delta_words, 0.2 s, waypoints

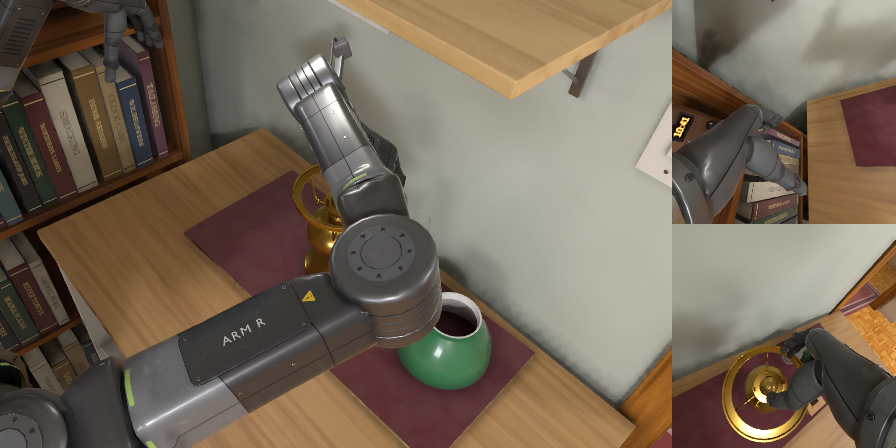R 71 607 694, -14 92 36, 97 20 -15, 67, tips 15 6 124, 23 87 125, 6 88 125, -10 40 66, -22 39 60. L -293 500 831, 0 100 0, -38 0 -93, 96, tips 15 12 123, 21 -106 124, 4 -106 125, -13 -107 122, -28 -104 102. Base. Camera 850, 4 72 69, 100 -5 0

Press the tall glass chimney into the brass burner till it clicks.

R right 17 up 6 near 8 tipaway 7 ccw 7 tipleft 2 close 1t500500500i500501500m500500500r500500500l500500500 L right 0 tipaway 0 B500500500
